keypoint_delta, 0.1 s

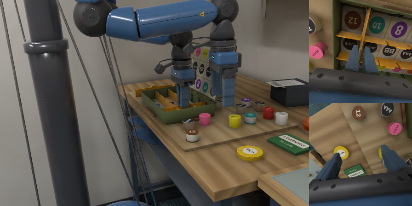R 169 239 767, 0 100 0, -9 0 100, 94. L 80 319 971, 0 100 0, -32 0 95, 14. Base. Camera 376, -2 31 95, 100 6 0

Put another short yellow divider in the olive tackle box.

R500500500 L499479503499500499499500499 B500500500
